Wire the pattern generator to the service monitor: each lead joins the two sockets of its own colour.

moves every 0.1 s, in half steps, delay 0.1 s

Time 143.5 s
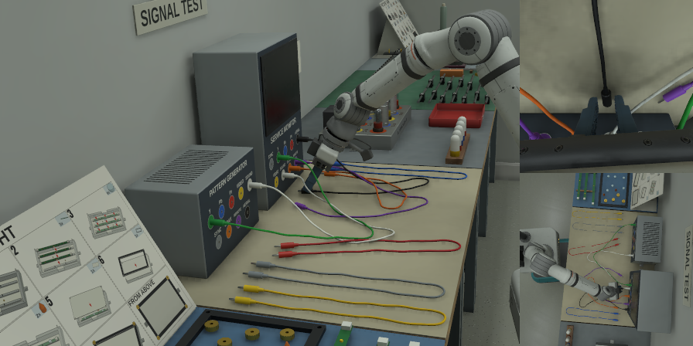C519 R519656654451587509481500402023e605557592

R500504500
hold
R500500500500500500478
hold
hold
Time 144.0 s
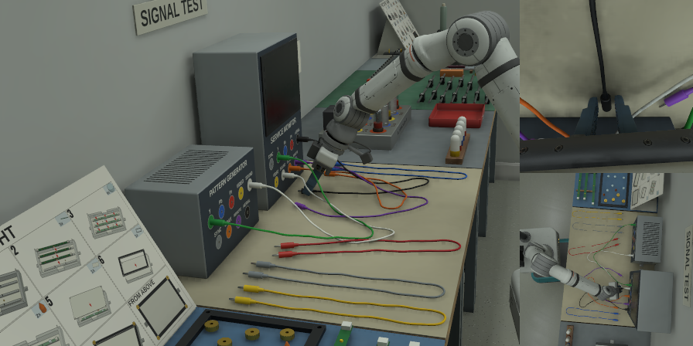C519 R519657654451587509481500402023e604558592

hold
hold
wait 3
R501490502
R501478504
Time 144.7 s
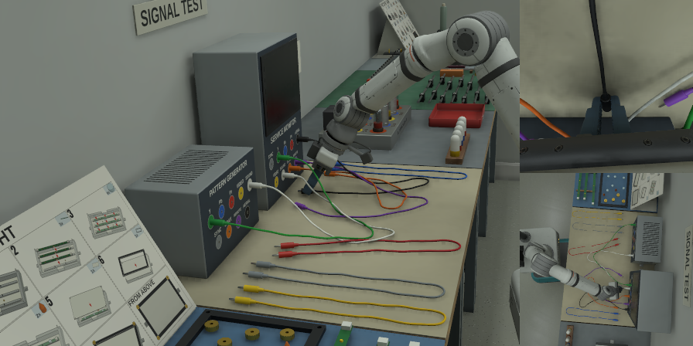C519 R519657654451587509481500402012e604557592

R505466511500502500500
R508458521
R509442526500502500500
R508428523500502500500
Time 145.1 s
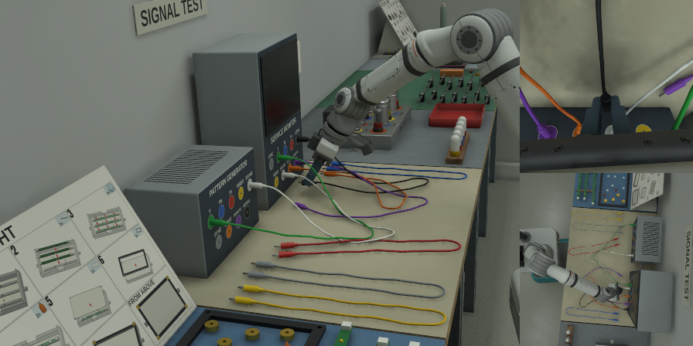C519 R520651656451587510480500402012e606556591

R502418508500504500500
R495418491500504500500
R485430469500504500500
R478446452500504500500
